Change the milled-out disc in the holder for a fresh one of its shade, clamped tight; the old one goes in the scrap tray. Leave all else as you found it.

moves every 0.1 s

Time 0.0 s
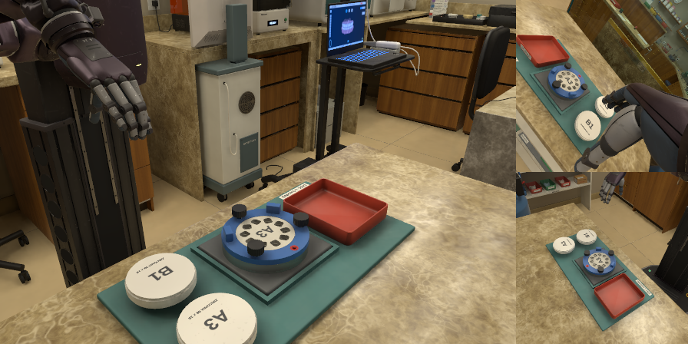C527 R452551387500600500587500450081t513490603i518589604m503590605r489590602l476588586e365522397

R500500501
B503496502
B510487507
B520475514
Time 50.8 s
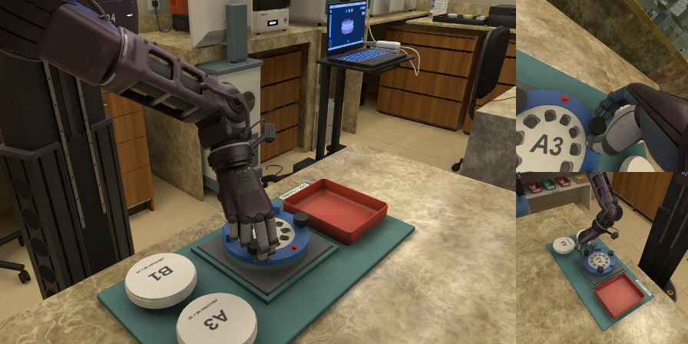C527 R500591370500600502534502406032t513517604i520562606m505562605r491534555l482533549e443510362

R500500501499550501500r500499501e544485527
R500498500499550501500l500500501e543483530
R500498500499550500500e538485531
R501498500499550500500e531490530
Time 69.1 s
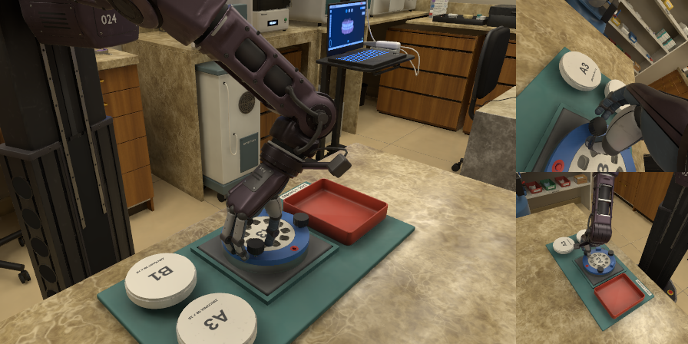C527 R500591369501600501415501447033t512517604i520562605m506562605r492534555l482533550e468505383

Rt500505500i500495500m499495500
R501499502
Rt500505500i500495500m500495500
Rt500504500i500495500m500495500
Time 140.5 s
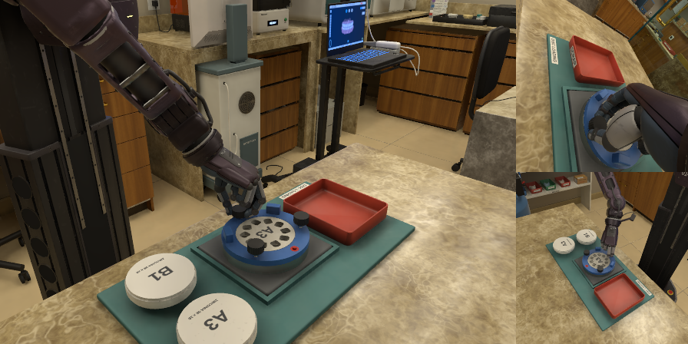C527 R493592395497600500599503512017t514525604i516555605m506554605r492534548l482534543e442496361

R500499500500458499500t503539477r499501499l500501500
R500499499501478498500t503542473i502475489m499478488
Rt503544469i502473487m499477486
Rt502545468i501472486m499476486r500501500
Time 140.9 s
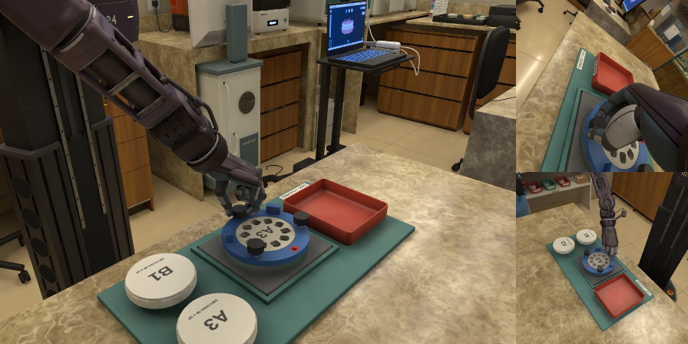C527 R493592395499600500592501540016t516526604i518555605m504553604r491535547l482535543e437498359

hold
Rt500535481i499480492m500482491
Rt500513496i498493498m499493498
Rt503499500i497502500m500501500r500499500
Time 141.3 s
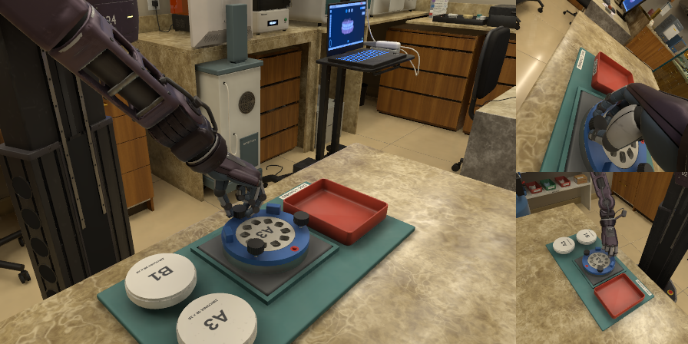C527 R492592394499600500592501540016t513525604i520555605m502553605r492536547l482535543e437498358

Rt503497500i497504500m501504500
Rt502496500i499505500m501505500
Rt500492500i500508500m501509500r500499503l500499501
Rt498492500m502505500l500498505
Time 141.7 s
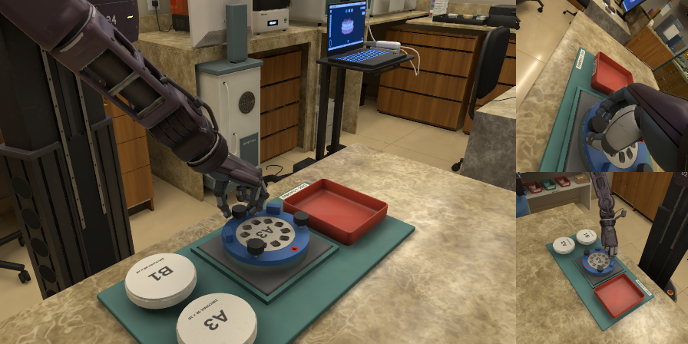C527 R493592394499600500592501540030t515519604i519562605m504560605r492534549l482534544e437498359

Rt498496500i501501500m501503500
R500499501500504500500r500500505l500499502
R501500502500522500500t499501500l500500501
R500500502500541500500l501500501e473541492
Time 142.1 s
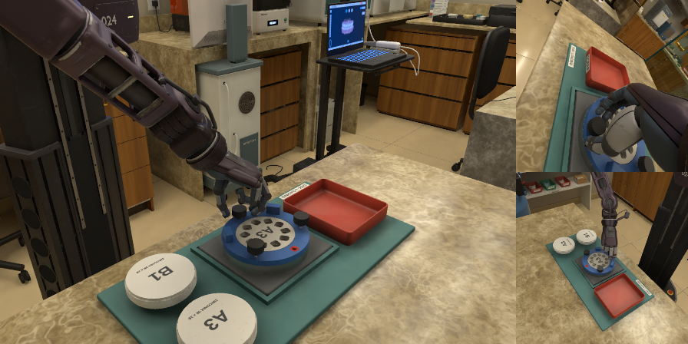C527 R493592395499600500598501520033t513516604i520562605m505561605r492534554l482533548e435500358

R498499500500550500500r500500502
R497499498499553500500l500500501
R500499501499554500500m501500500l500500502e520522511
R501500502500553500500e531515516
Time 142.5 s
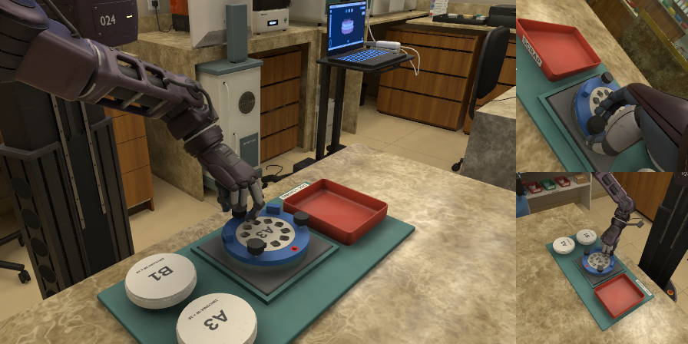C527 R493592394498600501584502446033t513516604i520562605m505561605r492534555l482533549e433515359

R501501504500550500500e549493523
R500501503500548500500e565466533
R501498499498549500500e565457540
R501497497498552500500e551466540
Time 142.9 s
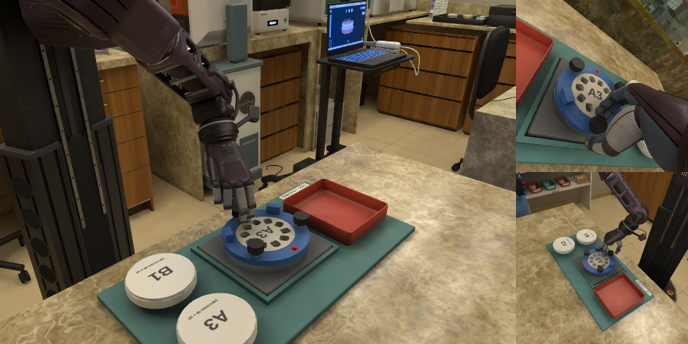C527 R493592395500600502529502404033t513516604i520562605m506561605r492534555l482533550e456506371

R500498499499554501500e537482536
R500499500499554501500e528486531
R501498501499538500500e519489523
R501498501499517500500
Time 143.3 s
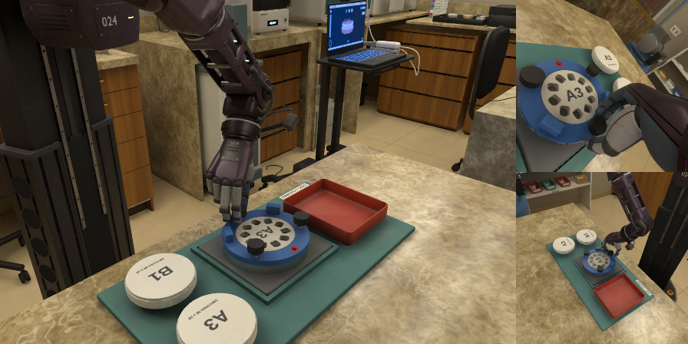C527 R493592394501600501467501406033t513516604i520562605m506561605r492534555l482533550e468500383

hold
hold
hold
Rt500507500i500495500m500496500
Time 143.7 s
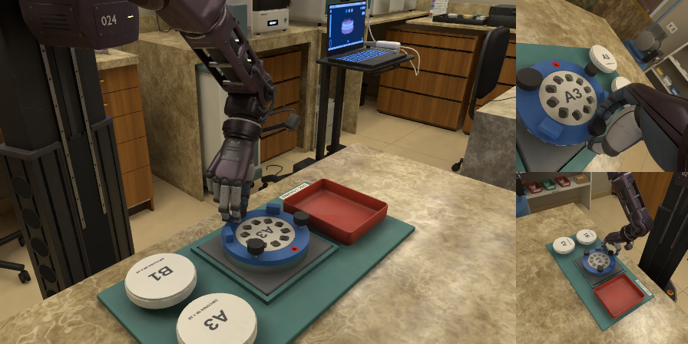C527 R493592394500600501466501406032t513517604i520561605m506561605r492534555l482533550e468500384

Rt500510500
R501499501t500504500m500496500
Rt500498500i500495500m500496500
Rt500497500m500496500
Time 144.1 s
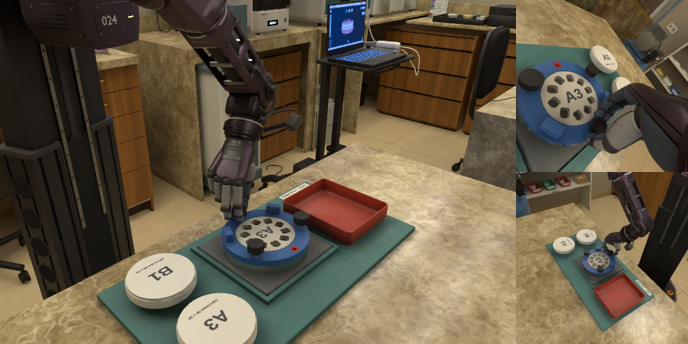C527 R493592394500600501466501406023t513520604i520555605m506556605r492534555l482533550e469500384

Rm500496500
Rt501516496i499494498m499495498r500500499l500500499
Rt504536485i498485494m499486493r500500498l500500498
Rt505539481i498483492m499484491l501500498
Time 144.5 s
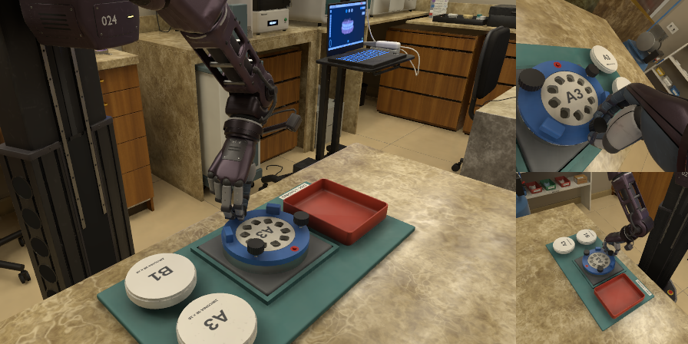C527 R493592394500600501466501406017t512524604i519552605m505554604r492534554l482533549e469500384

Rt505538481i498482492m499482491r500500497l501500498
R499499501500494500500t505536481l501500498
R499499500500475500500t505536482i496483493r500500498
R498499500500456500500t503533483i495486494m504484492r500500498l500500498
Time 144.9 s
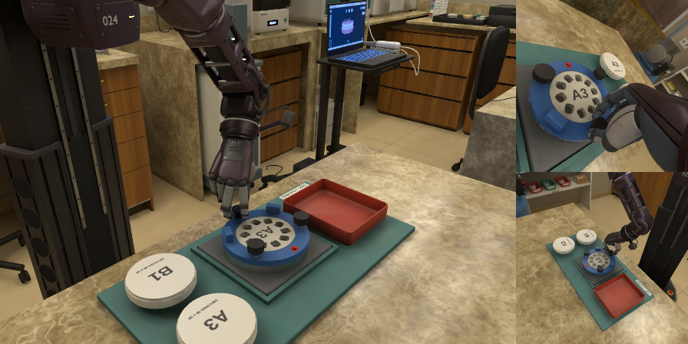C527 R494592394500600501489501401013t516526604i520550604m499551604r492534552l483533547e468499384

R497499500500448500500t501531485r500500498l500500498e487493484
R498500500500446500500t498528487i498487495m505487494r500500498e475504471
R498500499500446500500t496523490i499488496m504489495r500500498l500500498e462512460
R498500499500446500500t495520493i499490497m504491496r500501498l500501498
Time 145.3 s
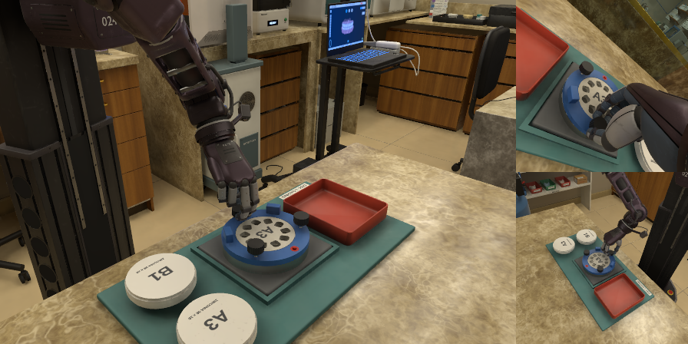C527 R493592395499600502561502421014t517525604i521551605m503553604r492534549l482533544e459499373

R499500499500446500500t494517494i498492497m503492496
R500500499500446500500t493514495i497494498m502494497
R500500499500446500500t494512496i497496498m501495498r499501499l500501499
R499500498499446500500i498495498m501493497
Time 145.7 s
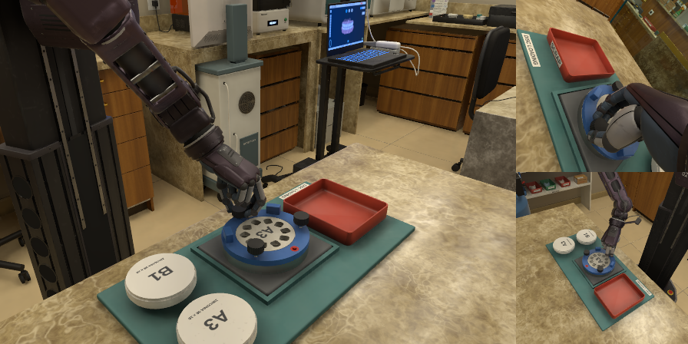C527 R493592395498600501599502487017t514524604i520551604m505555605r492535548l482534543e446497363

R499501497499446500500t497520493i498492497m500489496e459513478
R500500497500452499500t498528489i498488496m500485494r500501499
R501499496501471498500t500533484i497485494m499482492
R502500497t500533484m498481491
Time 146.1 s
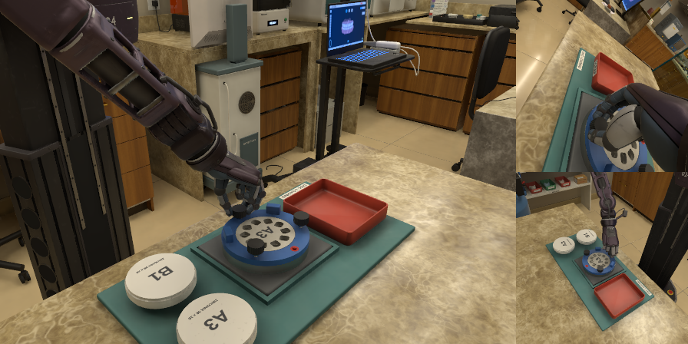C527 R492592395499600500592501540015t514525604i520551604m506555605r492536547l482535542e437498359

Rt499530486m498482492
Rt498527488i498487495m500484492
Rt498523491i499489496
Rt498511497i499495499m499493498
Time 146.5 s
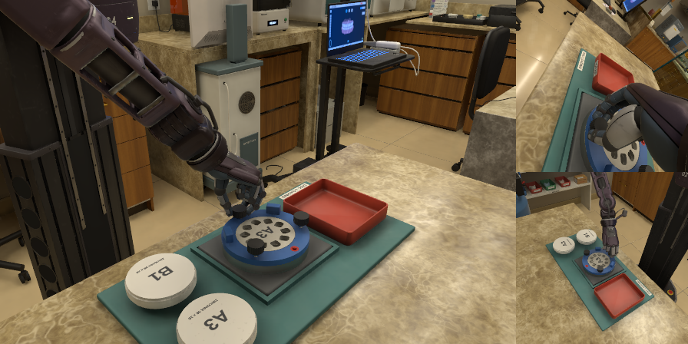C527 R492592395499600500592501540015t514525604i521551604m506555605r492536547l482535542e437498359

Rt500500499i499501500m497499500
Rt500498500i499503500m497502500
Rt499496500i499504500m498504500
Rt498493500i499507500m499508500r500499502l500499502
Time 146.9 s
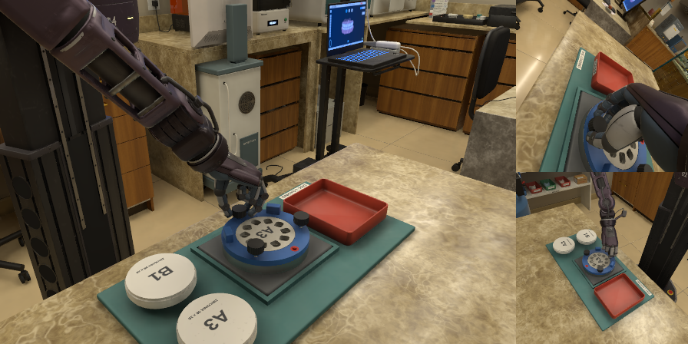C527 R493592394499600500592501540023t514521604i520556605m502558605r492536547l482535542e437498359

Rt498493500i499507500m501505500r500498505
Rt499496500i500506500m503503500r500500504l500499505
Rt499499500i500503500m503500500r500500502l500499503
R500499502500515500500i501500500r500500502
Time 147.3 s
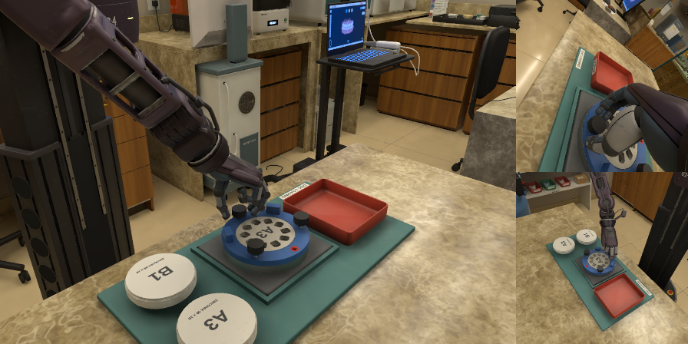C527 R493592394499600499593501538033t513516604i519562605m505562605r492535551l482533547e437498359

R500499502500536500500t500501500l500500501e473537491
R498500501500550500500l501500501
R497500498500554500500r500500502l501500501
R500499501500554499500l500500501e516525510
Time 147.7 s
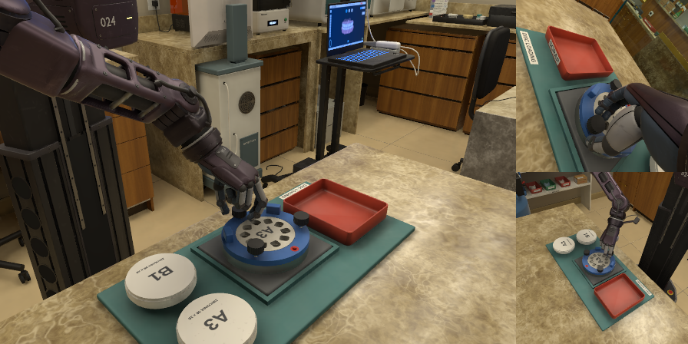C527 R493592394498600501595502469032t513517604i520561605m505562605r492534553l482533548e430512357

R501500502500553500500r500500502l500500501e529517515
R501500503500551500500l500500501e542501520
R500501504500549501500l500500501e561473530
R500499501499548500500r500499501l500500501e567458540
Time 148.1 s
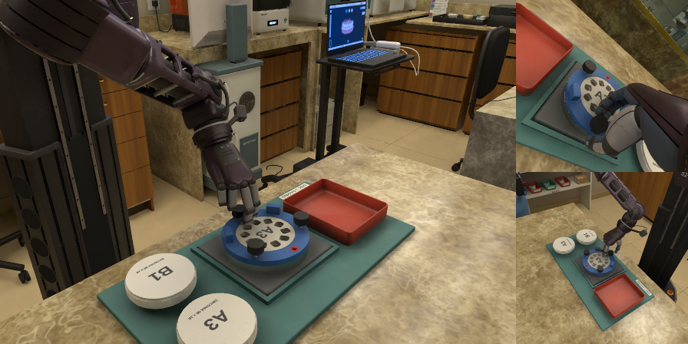C527 R493592395499600503550503414032t513517604i520561605m505562605r492534555l482533549e447512365

R501498498498551500500e556464542
R501498499498553500500e540478537
R500498500499554501500e530486532
R500498501500544500500e522489525
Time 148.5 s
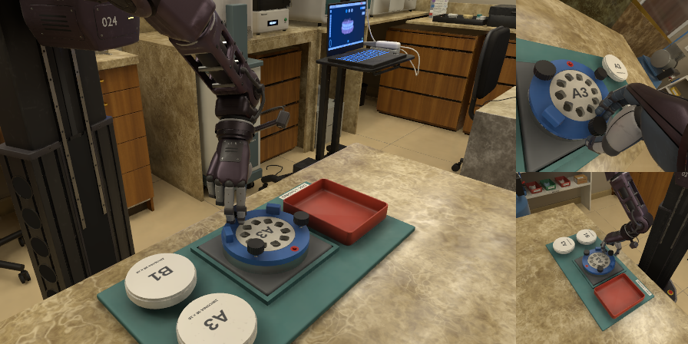C527 R493592394500600502478502402032t513517604i520561605m505562605r492533556l482533550e466501380

R501498501500524500500
R501499501499508500500
hold
hold
Rt500504500i500496500m500495500
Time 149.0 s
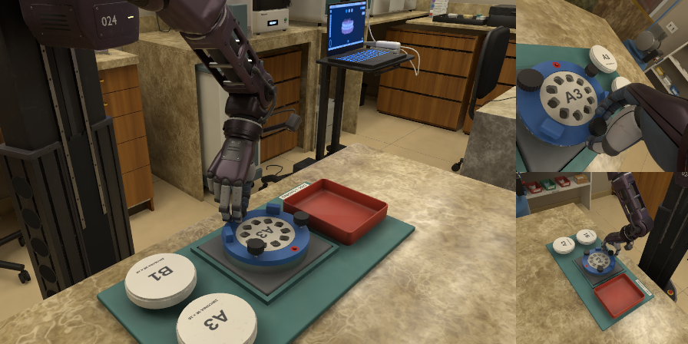C527 R493592394500600501465501406032t513517604i520561605m505562605r492533556l482533550e468500384

Re502496502
Rt500504500i500496500m500495500
Rt500504500i500496500m500495500
Ri500496500m500496500
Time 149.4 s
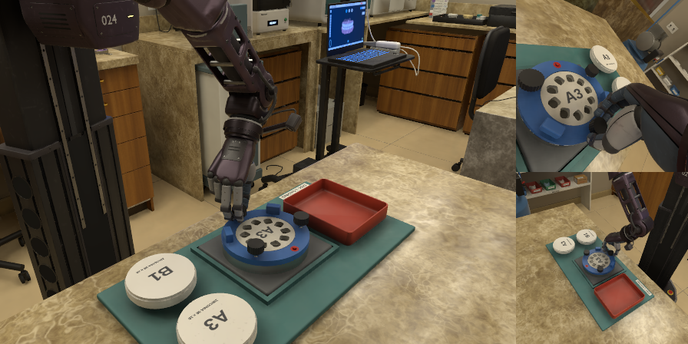C527 R493592394500600501466501406023t513521604i520557605m505556605r492533556l482533550e469499385

Rt500499500i500498500m500499500
Rt501516495i499494498m500493496r500500499
Rt504533486i498486495m499484492r500500498l501500498
R499499501500498500500t507545472i497479490m499478487r500500497
R499499501500481500500t507545471i497479490m499477487e501491502
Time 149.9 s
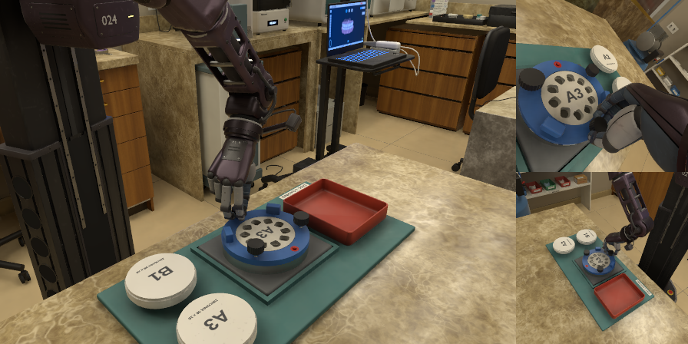C527 R493592394500600501467501406016t513524604i520552604m504553604r492533554l482533548e469499385

R499499500500460500500r500500498l501500498
R499499500500449500500t505541474m500479488r500500498e489492486
R499499501500446500500t502538477i501480491m500482490r500500498l500500498e475506469
R499499501500447500500t497534481i503483493m500485492r500500498l500500498e463515459
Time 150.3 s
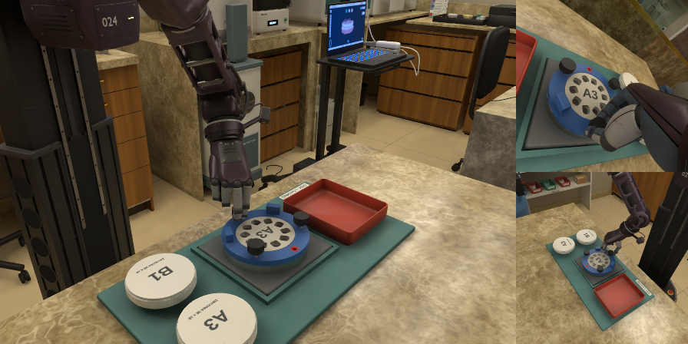C527 R493592394499600502531502405014t521526603i513553604m503551604r492533551l483533546e464497379

R499499501500447500500t493531484m501488494r500500498
R500499501500447500500t491529486r500500498l500500498
R500499501500447500500t490528487i501484494m502490495r500501498l500501498
R500499501500446500500t490526488i501486495m501489495
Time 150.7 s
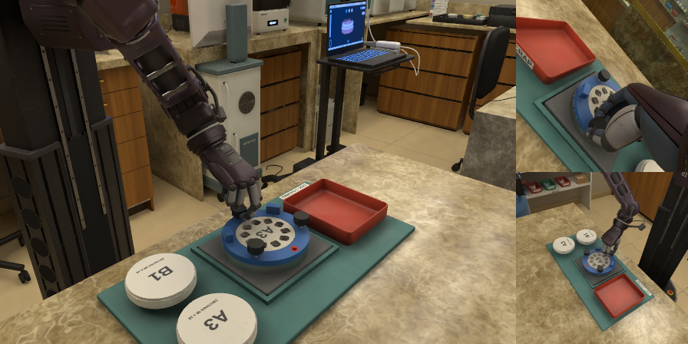C527 R493592395498600501588502453016t517525604i518553604m504553604r492533549l482533544e451497367

R499499499500445500500t493526489i500488496m500488495
R499500498500446500500t496524490i500490497m500488495r500501499l500501500
R500500498500448500500t499523491i499492498e472508486
R501499498500466499500t499522492i499493498
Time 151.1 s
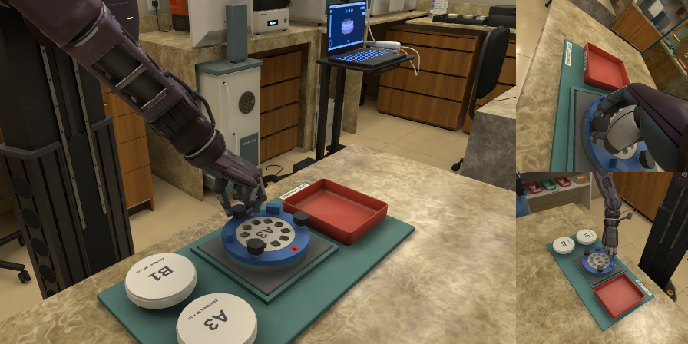C527 R492592395497600499596503529017t510525603i521552604m505555605r492535548l482535543e438497359

R501499498501487498500t501524491i498492497m499486494r499501499e483512492
hold
R501499498500500500500t502527490i498489497m499483494
Rt502527489i498487496m500482493r500501500
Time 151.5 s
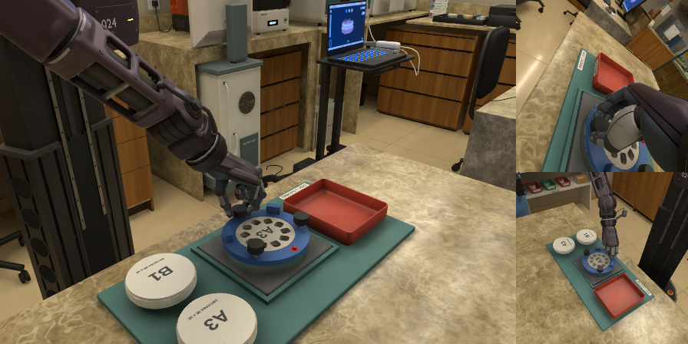C527 R492592395499600500592501540016t510525604i520553604m505555605r491535547l482535543e434501357

hold
Rt501516494i498493497m500490496
Rt500502499i499500499m499499499r500499500
Rt500498500i499503500m499502500
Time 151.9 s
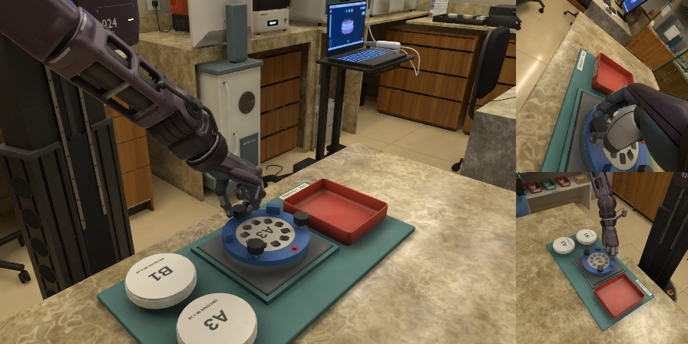C527 R493592395499600500592501540018t510524604i521553605m506555606r492536547l482535543e434501357

Rt500497500i500504500m499504500
Rt500493500i500507500m499507500r500500501l500500501
R501500500t501494500i499507500m499505499r500500502
Rt502496500i499506500r500499505l500498504
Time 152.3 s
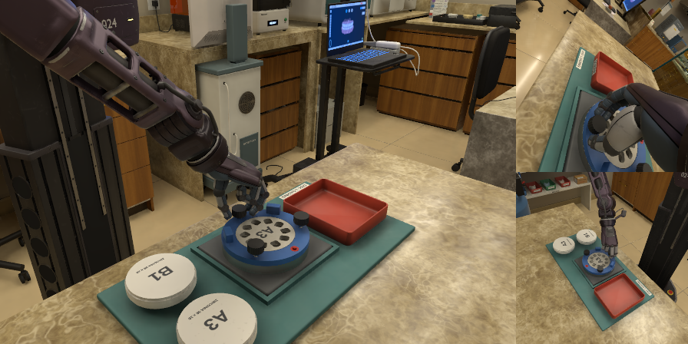C527 R493592394499600500592501540030t510518604i521560605m505562605r492535548l482535544e434500357

Ri499502501r500499504l500499503
R500500502500510500500m501500500
R500500502500530500500r500500502l500500501e476534494
R499500501500546500500i500499500l500500501
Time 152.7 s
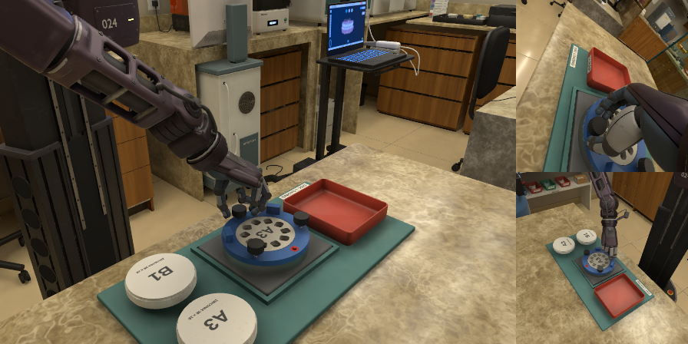C527 R493592395498600500597502523033t512517604i520562606m505562605r492534552l481534547e430506356

R498499499499553500500r500500502
R500499500499554499500r500500502l501499503e513526509
R501499502500554499500r500500502
R501499503500550499500e536508517
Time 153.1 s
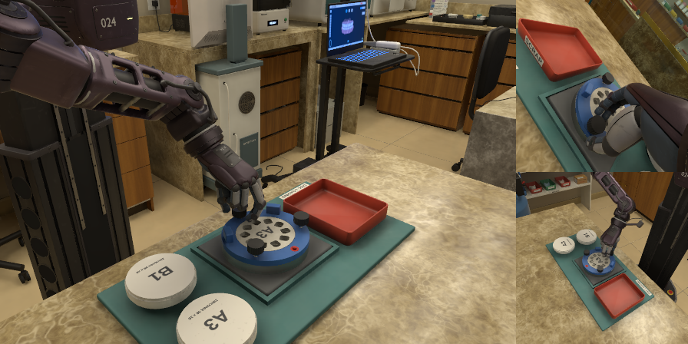C527 R493592394499600501585502448033t512517604i520562606m506562605r492534555l482533550e432519359

R500500503500542500500e551479520
R501500501499536500500e559458525
R501499499499535501500e554459530
R500498499499542501500e547467534
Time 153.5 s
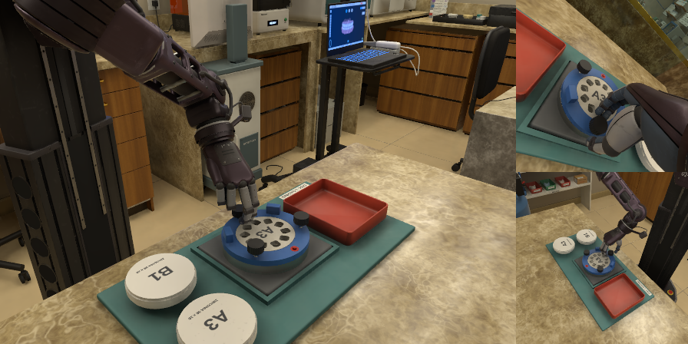C527 R493592395500600502545502411033t512517604i520562606m506562605r492534556l482533550e454508369

R500498500499549501500e541477537
R500498500499553500500e533482534
R500499501499550500500e526486530
R500498501500531500500
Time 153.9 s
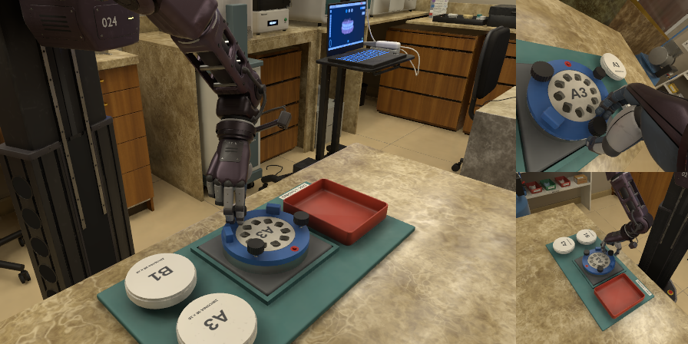C527 R493592394501600501475501403033t512517604i520562606m506562605r492534556l482533550e467500383

R500498501500511500500
Re503499504
hold
hold
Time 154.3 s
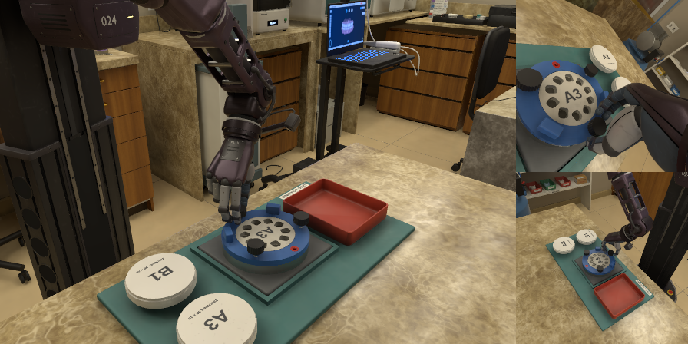C527 R493592394501600501466502406033t512517604i520562606m506562605r492534556l482533550e468499384

R501499502t501500501i500498500
Rt501509501i500494500m500491501
R501500502500497500500
R500500502500479500500t500505500i500494500m500495500
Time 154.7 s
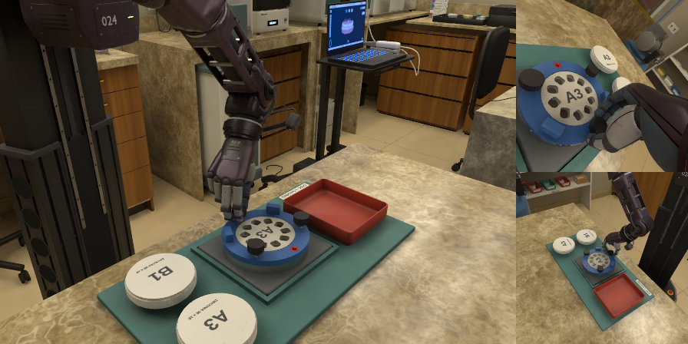C527 R493592394501600502467502406022t513522605i520557606m506556606r492534556l482533550e469499384

R500499501500459500500t500505498i500497499m499498498e497486497
R499499501500449500500t501518493i499491497m499491495r500500498l500501498e488492485
R499499502500447500500t502531487i498487495m499486494l501500498e474507469
R499499501500446500500t504541477i497481492m499480490r500500497l501500498e461516458
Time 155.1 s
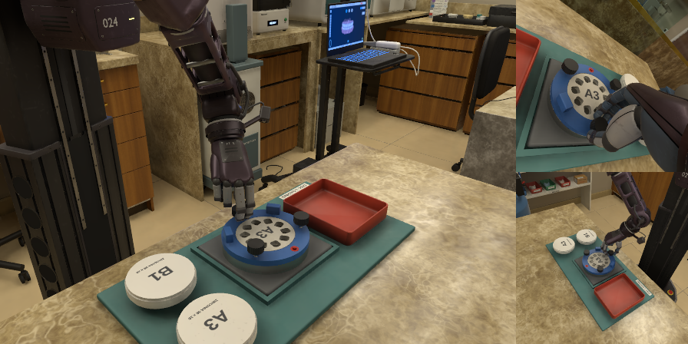C527 R494592395499600502533502406017t515525604i519553604m505555605r492534554l482533549e463497378

R499499500500447499500t505544471i497478489m499476487l501500498
R499499500500447499500t504543472r500500498l500500498
R499499500500447500500t501540475i499480491m499479489r500500498l500500498
R500499499499446500500t499536480i498483493m499482492r500500498l500500498
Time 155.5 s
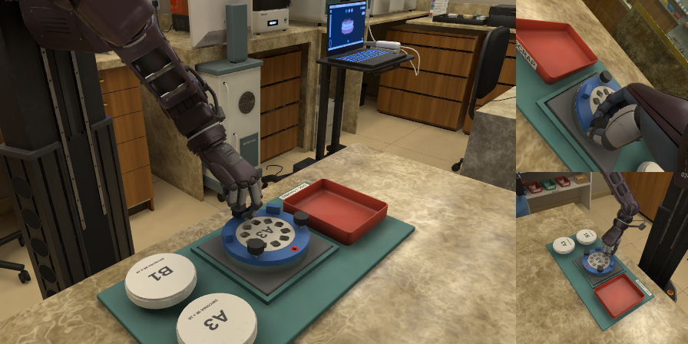C527 R493592395498600501589502455014t517526604i520552604m505554604r492534552l482533546e450497366

R500499499500446500500t497531485i498487495m499485494r500500498
R500499498500446500500t496525489i499490496m500488495r500500498l500500498e454515475
R501499497500450499500t494518493i498495498m503490496r500500498
R502499497501468498500t493513495i499497499m502492497r500501498l500501498
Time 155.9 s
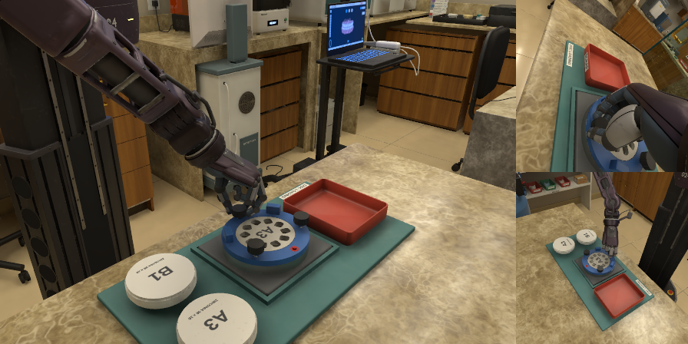C527 R492592395498600500595502530015t516526604i521551604m504556605r492534549l482533544e436499358

R503499498500488499500t492511496i499497499m501492497
Rm501491497
Rt495519494i498494499m500489496r500501499l500501500e488511494
Rt499526490i498492498m499486495
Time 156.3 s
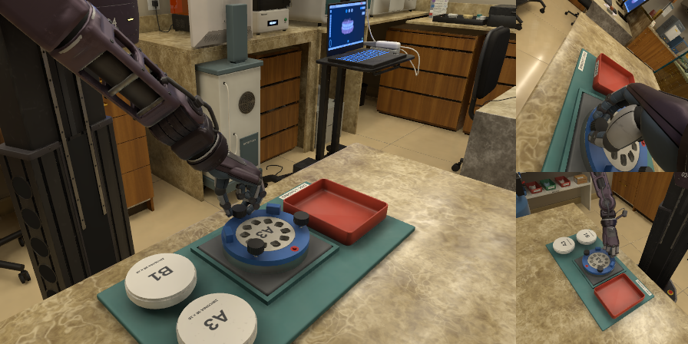C527 R493592395499600500591501540017t512523604i520551604m506555605r492535548l482534543e435499358

Rt500529488i498491497m499486494l500501500
Rt499526490r499501499
Rt498522491i498492497m499487494
Rt499512497i499496499m499493498
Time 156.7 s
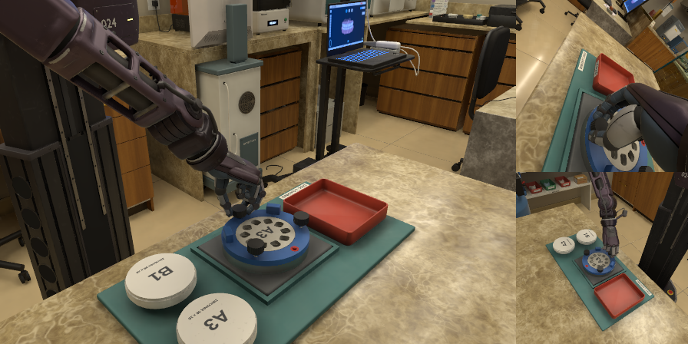C527 R492592395499600500591501541016t512524604i520551604m505555605r491536547l482535543e434501357

Rt500501500i500501500m500500501r501499500
Rt500498500i500503500m500502500
Rt500497500i500504500m500504500
Rt499494499i500508500m500508499r500500501l500499502
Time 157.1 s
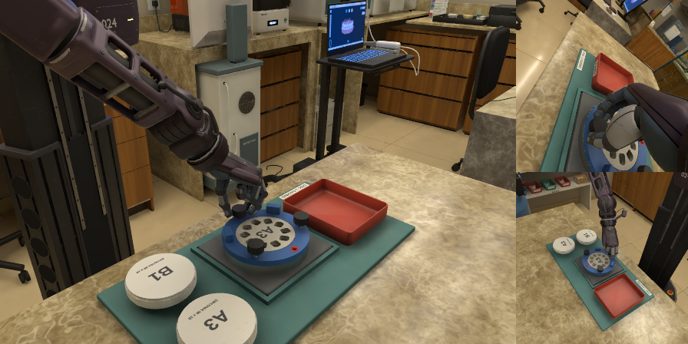C527 R493592395499600500592501540024t513521605i520555605m505558606r492535547l482535543e434501357

Rt499494499i500508500m500505499r500499503l500499503
Rm500502500r499499506
Rt500499500l500500503
R500500502500512500500i500500501
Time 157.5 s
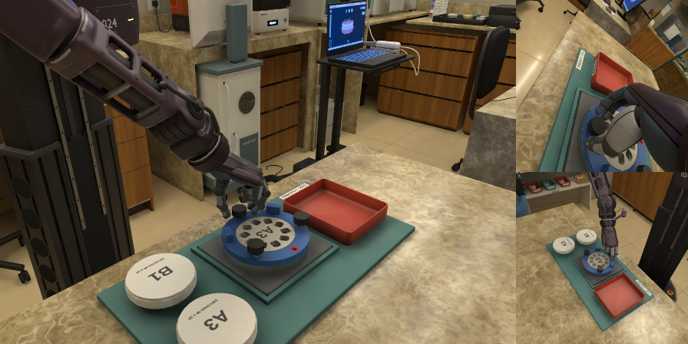C527 R493592394499600500592501538034t512516604i520562605m505562606r491534553l482534547e434501357

R500500501500532500500r500500502e474537494
R499499500500548500500r500500502l500500501
R498499498499554500500l500500501
R500499501499554499500e514527510
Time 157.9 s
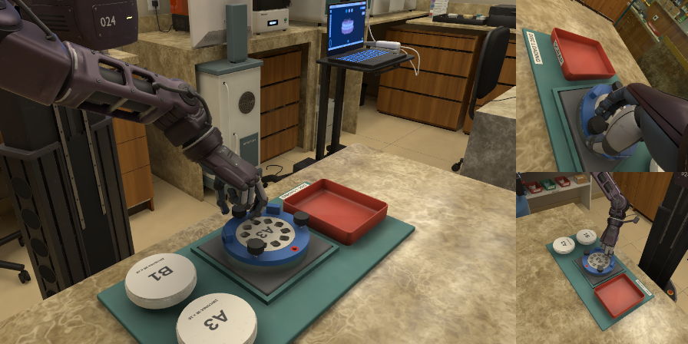C527 R493592394498600501596502473032t513517604i520562606m505562606r491534555l481534548e428515357

R502499502500554499500r500500501e526520514
R501500503500549500500e540502517
R500501503500541500500e556473522
R500500501499536500500l501499502e560457527
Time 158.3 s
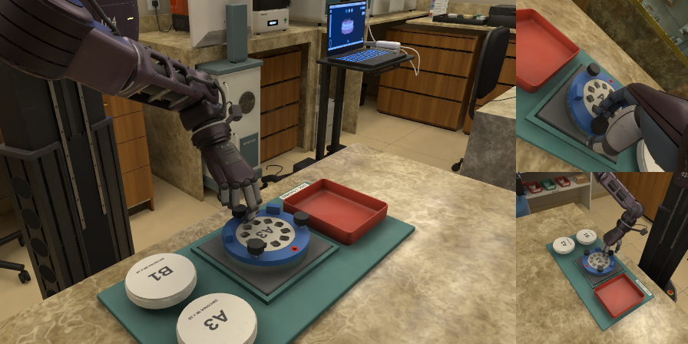C527 R493592395499600503560502420032t513517604i520562606m505562606r491534555l481534548e443516364

R501498499499538500500e555459533
R500498499499544501500l500499501e547468536
R500498499499551501500l500499500e539479536
R500498500499554501500e531484533
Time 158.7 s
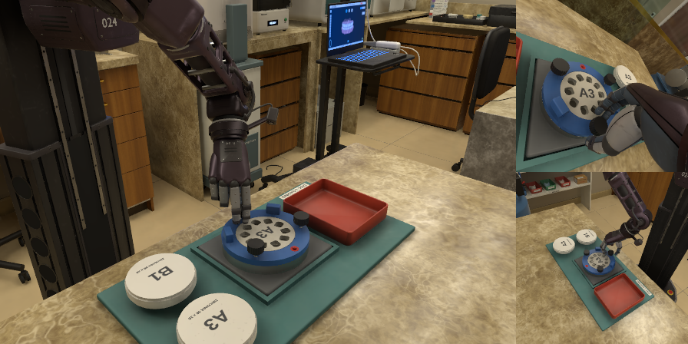C527 R493592394500600502498502400032t513517604i520562606m505562606r492534556l482533550e463502377

R500498501499547500500e524487528
R500498501499526500500
R500499501
R499500501500501500500
